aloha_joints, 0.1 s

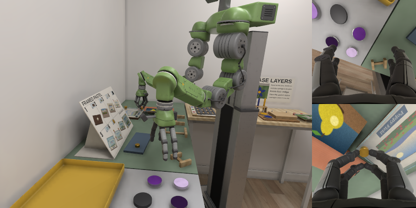R joints 40 4 29 76 130 133 64, 424 -491 49, 4 -6 -100, 89 45 0, 20, tips 19 -17 146, 18 19 147, -18 7 143, -18 -7 143. L joints 31 -23 76 61 63 -152 133, 411 393 139, 0 0 -100, 17 -98 0, 126, tips 18 74 147, 18 -74 147, -18 -74 147, -18 74 147. Torso joints 738. Base. Camera 549 1036 478, -16 -95 -26, -99 15 4
[0.535, -0.405, 1.332, 1.072, 1.106, -2.650, 2.316, 1.00, 0.018, 0.074, 0.147, 0.018, -0.074, 0.147, -0.018, -0.074, 0.147, -0.018, 0.074, 0.147, 0.694, 0.067, 0.511, 1.324, 2.264, 2.317, 1.121, 0.16, 0.019, -0.017, 0.146, 0.018, 0.019, 0.147, -0.018, 0.007, 0.143, -0.018, -0.007, 0.143, 0.738, 0.000, 0.000, 0.000]

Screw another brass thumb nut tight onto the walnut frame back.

[0.534, -0.405, 1.331, 1.072, 1.105, -2.650, 2.316, 1.00, 0.018, 0.074, 0.147, 0.018, -0.074, 0.147, -0.018, -0.074, 0.147, -0.018, 0.074, 0.147, 0.689, 0.094, 0.463, 1.352, 2.189, 2.374, 1.574, 0.04, 0.019, -0.007, 0.143, 0.018, 0.005, 0.142, -0.018, 0.004, 0.142, -0.018, -0.005, 0.142, 0.738, 0.000, 0.000, 0.000]
